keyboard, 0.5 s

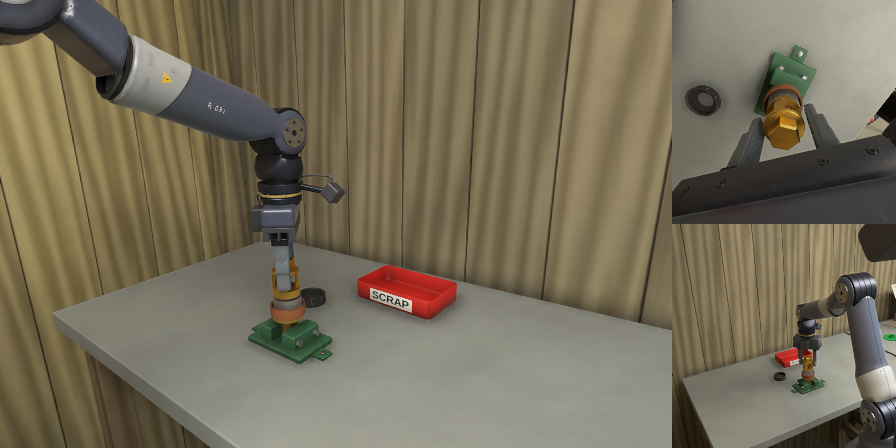R -88 254 622, 0 100 -1, 1 -1 -100, 51. Base. Camera 374, -1 27 96, 100 3 0

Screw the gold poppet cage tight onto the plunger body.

> q31
